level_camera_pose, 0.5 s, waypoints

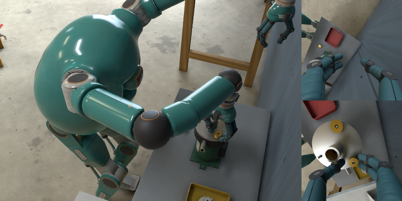R 231 912 712, 1 100 -1, 77 -1 -64, 31, tips 0 -25 146, 12 23 147, -12 23 146. L 429 724 971, 0 100 0, 98 0 18, 41, tips 0 30 145, 12 -29 146, -12 -29 146. Base. Camera 1098, 1 73 69, 100 -1 0
R558728428501600499577499436031t500500500i500500500m500500500 L607681493500600500598500518041t500500500i500500500m500500500 B500500500

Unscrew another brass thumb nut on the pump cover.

R558728428501600499577499436014t500509500i500492500m500491500 L607681493500600500598500518042
